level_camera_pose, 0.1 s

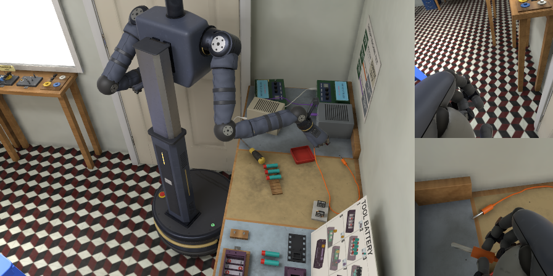R 416 1220 1248, 16 87 47, 73 22 -65, 1, tips 17 35 106, 18 57 108, 7 45 63, -10 43 56, -22 42 51. L -464 1227 1738, -8 91 41, 98 0 19, 11, tips 17 -28 106, 18 -66 108, 7 -43 74, -10 -40 66, -21 -39 60. Base. Camera 1311, -5 68 73, 100 7 0
R604805562516587547573522435001t500500500i500500500m500500500r500500500l500500500 L384807684492591541598500519011t500500500i500500500m500500500r500500500l500500500 B500500500

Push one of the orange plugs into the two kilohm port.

R600805568521585549556530423000t502515492i503486491l501500501 L384807684492591541598500519012
